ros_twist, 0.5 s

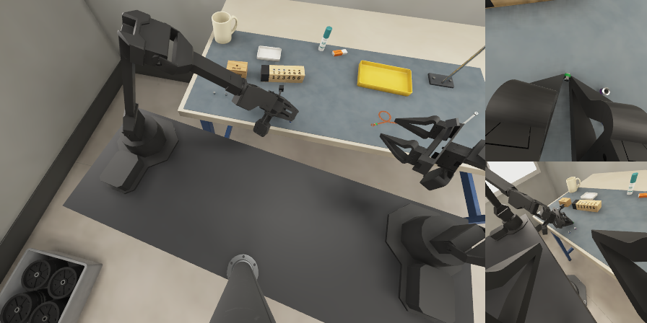R 219 -220 217, 41 83 -38, 88 -46 -6, 66. L 362 59 11, 62 -16 -77, -25 -97 0, 8. Camera -152 21 630, 37 14 -92, 36 -93 0

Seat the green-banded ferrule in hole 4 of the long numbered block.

right_twist: {linear: {x: 0.000, y: 0.000, z: 0.000}, angular: {x: 0.00, y: 0.00, z: 0.00}}
right_gripper: {position: 0.066}
left_twist: {linear: {x: 0.003, y: 0.000, z: 0.032}, angular: {x: 0.01, y: -0.01, z: 0.00}}
left_gripper: {position: 0.000}
